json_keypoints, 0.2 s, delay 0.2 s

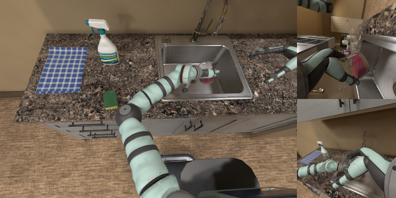R 410 -55 364, -4 79 -62, 100 3 -2, 81, tips 13 -10 103, 18 89 104, 3 90 105. L 566 -38 112, 56 -40 -72, 19 91 -36, 68, tips 13 0 105, 18 -80 106, 3 -81 105. Camera 169 302 673, 42 -6 -90, -5 -100 4
{"right": {"points": [414.5, -149.3, 437.7, 359.9, -56.6, 364.5, 460.4, -53.3, 362.9], "thumb": [12.6, -10.3, 103.3], "index": [17.8, 89.0, 104.3], "middle": [3.4, 89.6, 105.3]}, "left": {"points": [498.7, 10.0, 198.2, 575.0, 1.9, 95.8, 557.8, -78.8, 127.5], "thumb": [12.7, 0.3, 105.3], "index": [17.7, -80.0, 106.2], "middle": [3.1, -81.3, 105.3]}}

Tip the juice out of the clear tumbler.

{"right": {"points": [414.0, -149.9, 437.8, 359.4, -57.2, 364.6, 459.9, -53.8, 363.1]}, "left": {"points": [506.8, -12.7, 200.4, 578.3, -30.1, 98.7, 564.7, -96.8, 127.4], "thumb": [11.7, -25.7, 104.3], "index": [16.8, -62.0, 107.0], "middle": [3.3, -71.5, 104.7]}}
